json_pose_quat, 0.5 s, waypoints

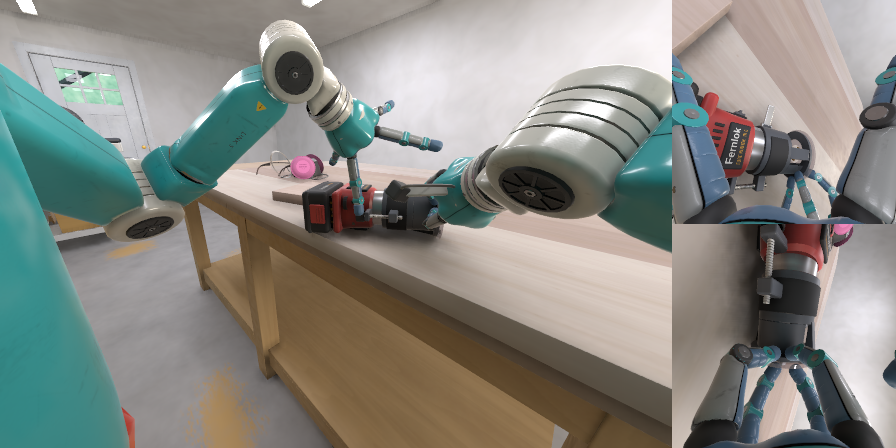R 501 206 1010, 68 60 -43, 68 -29 67, 18, tips 0 -14 121, 11 0 124, 0 17 122, -13 0 123. L 499 324 1067, 82 -5 -57, 57 17 80, 126, tips 0 105 99, 104 0 100, 0 -105 99, -104 0 100. Camera 140 67 1109, 65 68 -35, 72 -69 0
{"right": {"position": [0.501, 0.206, 1.010], "rotation": [0.031, 0.601, 0.595, 0.533], "gripper": 0.018, "thumb": [0.000, -0.014, 0.121], "index": [0.011, 0.000, 0.124], "middle": [0.000, 0.017, 0.122], "ring": [-0.013, 0.000, 0.123]}, "left": {"position": [0.499, 0.324, 1.067], "rotation": [0.369, 0.579, 0.671, 0.280], "gripper": 0.126, "thumb": [0.000, 0.105, 0.099], "index": [0.104, 0.000, 0.100], "middle": [0.000, -0.105, 0.099], "ring": [-0.104, 0.000, 0.100]}}

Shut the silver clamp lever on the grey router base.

{"right": {"position": [0.501, 0.206, 1.008], "rotation": [0.028, 0.598, 0.599, 0.532], "gripper": 0.003, "thumb": [0.001, 0.006, 0.109], "index": [-0.029, 0.001, 0.085], "middle": [0.003, -0.018, 0.094], "ring": [0.023, 0.002, 0.091]}, "left": {"position": [0.517, 0.334, 1.073], "rotation": [0.371, 0.580, 0.666, 0.288], "index": [0.105, 0.000, 0.099], "middle": [0.000, -0.106, 0.098], "ring": [-0.105, 0.000, 0.099]}}
